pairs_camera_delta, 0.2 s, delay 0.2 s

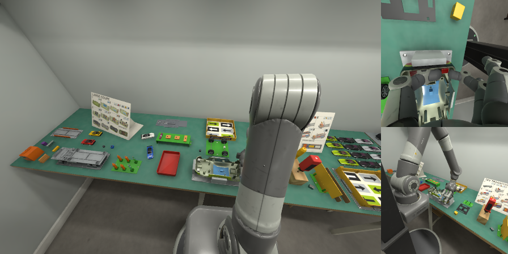R 309 278 751, -4 87 50, -12 49 -86, 13, tips 0 -18 157, 30 95 176, 0 18 161, -30 95 176. Base. Camera 812, 0 -70 -71

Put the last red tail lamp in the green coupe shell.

position x=+0 y=-4 z=-5 rotation rx=-0.1 ry=+0.0 rz=+0.0 grip=+8 thumb thumb_x=+0 thumb_y=-6 thumb_z=+2 index index_x=+0 index_y=+1 index_z=+0 middle middle_x=+0 middle_y=+2 middle_z=+1 ring ring_x=+0 ring_y=+0 ring_z=+0 | base forward=+0 left=+0 turn_left=+0.0
